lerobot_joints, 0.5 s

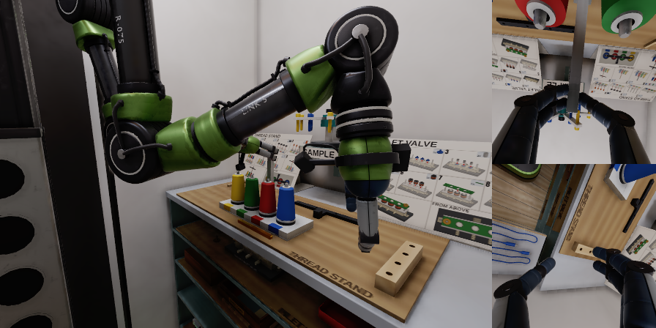R joints 58 -6 124 -14 -111 -92, 298 -496 178, 45 14 -88, 75 48 46, 55, tips 0 -37 145, 12 36 146, -12 36 147. L joints -61 10 88 -74 -105 -18, 505 -102 221, 93 0 -38, 0 100 0, 10, tips 0 13 144, 12 -14 146, -12 -14 146. Torso joints 757. Base. Camera -43 -630 327, 63 75 -18, 76 -64 -1
{"right_j1.pos": 58.2, "right_j2.pos": -6.0, "right_j3.pos": 123.7, "right_j4.pos": -13.6, "right_j5.pos": -111.2, "right_j6.pos": -92.5, "right_grip.pos": 44, "right_thumb_x.pos": 0.0, "right_thumb_y.pos": -36.7, "right_thumb_z.pos": 145.2, "right_index_x.pos": 11.5, "right_index_y.pos": 35.7, "right_index_z.pos": 146.4, "right_middle_x.pos": -11.5, "right_middle_y.pos": 35.9, "right_middle_z.pos": 146.6, "left_j1.pos": -61.0, "left_j2.pos": 10.2, "left_j3.pos": 87.6, "left_j4.pos": -74.5, "left_j5.pos": -104.7, "left_j6.pos": -18.3, "left_grip.pos": 8, "left_thumb_x.pos": 0.0, "left_thumb_y.pos": 12.6, "left_thumb_z.pos": 144.1, "left_index_x.pos": 11.5, "left_index_y.pos": -14.1, "left_index_z.pos": 146.1, "left_middle_x.pos": -11.5, "left_middle_y.pos": -13.9, "left_middle_z.pos": 146.3, "t1.pos": 757.4, "forward.pos": 0.0, "left.pos": 0.0, "turn_left.pos": 0.0}

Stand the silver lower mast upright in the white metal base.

{"right_j1.pos": 58.2, "right_j2.pos": -5.9, "right_j3.pos": 123.7, "right_j4.pos": -13.6, "right_j5.pos": -111.2, "right_j6.pos": -92.5, "right_grip.pos": 44, "right_thumb_x.pos": 0.0, "right_thumb_y.pos": -36.9, "right_thumb_z.pos": 145.2, "right_index_x.pos": 11.5, "right_index_y.pos": 36.3, "right_index_z.pos": 146.5, "right_middle_x.pos": -11.5, "right_middle_y.pos": 36.2, "right_middle_z.pos": 146.7, "left_j1.pos": -60.4, "left_j2.pos": 8.3, "left_j3.pos": 89.3, "left_j4.pos": -73.9, "left_j5.pos": -101.3, "left_j6.pos": -18.6, "left_grip.pos": 0, "left_thumb_x.pos": 0.0, "left_thumb_y.pos": -9.6, "left_thumb_z.pos": 133.0, "left_index_x.pos": 11.5, "left_index_y.pos": 7.5, "left_index_z.pos": 135.4, "left_middle_x.pos": -11.5, "left_middle_y.pos": 8.0, "left_middle_z.pos": 136.3, "t1.pos": 757.4, "forward.pos": 0.0, "left.pos": 0.0, "turn_left.pos": 0.0}
